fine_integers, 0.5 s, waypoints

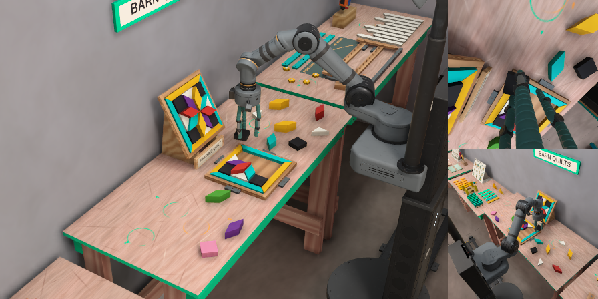R 601 119 86, 0 0 -100, -25 -97 0, 62. Base. Camera -423 1917 1377, 44 -70 -55, -85 -53 0
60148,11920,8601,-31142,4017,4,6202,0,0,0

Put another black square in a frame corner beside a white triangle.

55541,17201,7163,-30383,7692,52,5555,-5,32,0
